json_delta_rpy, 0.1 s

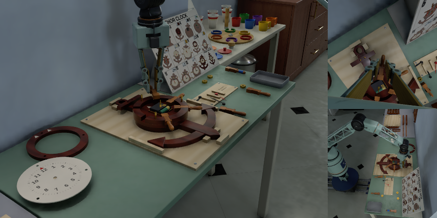R 989 -108 84, 0 0 -100, -61 -79 0, 23. Base. Camera 175 898 657, 53 -71 -46, -80 -60 -1

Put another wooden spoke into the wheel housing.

{"arm": {"position": {"x": -0.5, "y": 0.2, "z": -1.8}, "rotation": {"roll": 0.0, "pitch": 0.0, "yaw": -0.2}, "grip": 0.00}}
